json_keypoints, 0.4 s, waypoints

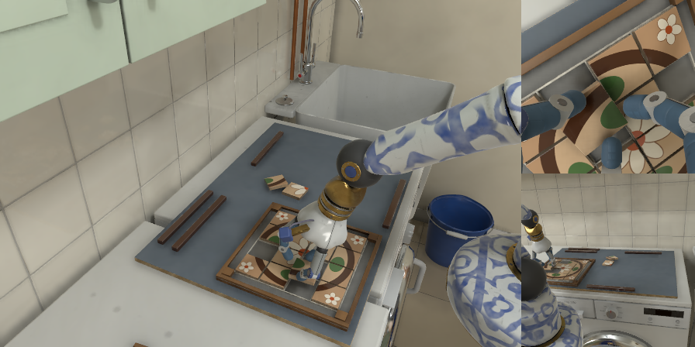R 491 205 67, 32 2 -95, 50 -86 15, 39, tips 0 -29 147, 19 11 145, -25 18 147. Base. Camera 307 768 651, 36 -75 -55, -90 -44 2
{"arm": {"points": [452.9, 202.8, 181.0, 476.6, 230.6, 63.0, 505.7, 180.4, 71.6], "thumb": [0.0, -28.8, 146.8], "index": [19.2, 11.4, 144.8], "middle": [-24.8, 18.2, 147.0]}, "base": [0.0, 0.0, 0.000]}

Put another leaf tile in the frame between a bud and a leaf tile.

{"arm": {"points": [452.4, 220.4, 174.1, 480.5, 241.2, 57.3, 500.5, 202.7, 63.4], "thumb": [0.0, -22.7, 145.0], "index": [18.9, 11.3, 144.7], "middle": [-18.6, 10.7, 144.2]}}
